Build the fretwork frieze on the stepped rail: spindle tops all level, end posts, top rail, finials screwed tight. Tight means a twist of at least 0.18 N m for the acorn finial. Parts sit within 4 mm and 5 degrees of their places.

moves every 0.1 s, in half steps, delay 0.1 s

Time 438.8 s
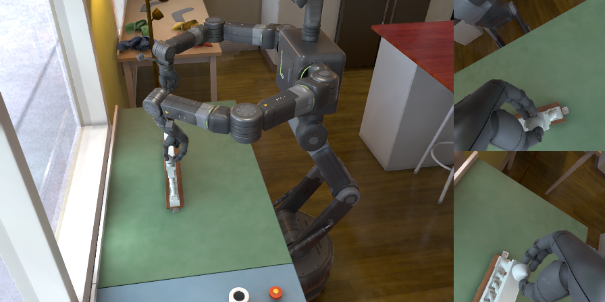C537 R433718642497593463506537593020t513530624i524566625m506563624r490543557l478541552e486662693 L451718531465593487414463465018t520471624i523438625m506437624r490458557l478459552e513664503

Rt500499500i500501500 L501500507499514498500t498502500i500499500m500498500
R501500502499504498500t500498500i500502500m500503500 Lt497503500i500497500m500497500
Ri500503500m500503500 L501500504t497502500i500496500m500497500
Rt501496500i500505500m500505500 Lt497503500i500494500m500494500
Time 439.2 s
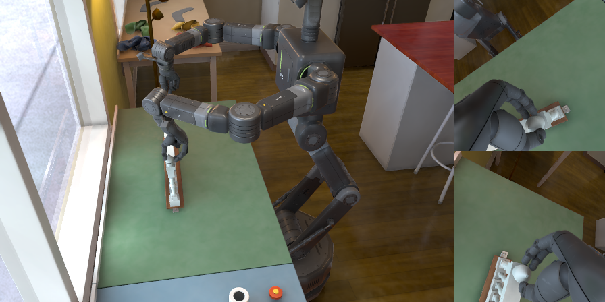C537 R433718642494593463515538591025t512527624i524568625m506565624r490543557l478541552e486663693 L450718532465593490411464473025t521475624i523436625m506434624r490458557l478459552e513664504

Rt503492500i500506500m500508501r500498503l500499504 Lt496507500i500491501m500492501r500501504l501502503
Rt504491500m500507501r501497504l500499503 Lt495508500
Rt502495500m500505501r500498506l501497504 Lt496505500l500501505
R504498499t501499500i500501500r500500505l501498503 L503496497t498500500r500502504
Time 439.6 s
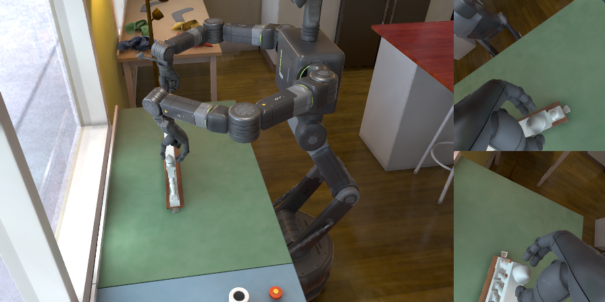C537 R433718642494593463515538591040t515518624i524574625m506573625r490540560l478540555e486663693 L450719533465593490411464474041t516482624i523427626m506426625r490459560l479461555e513664504

Rl501499503 Lm500499500l500500504
Rr500500502 L503498497i501499500r500501503
Rr500500502l500500502 Lr500500502
hold
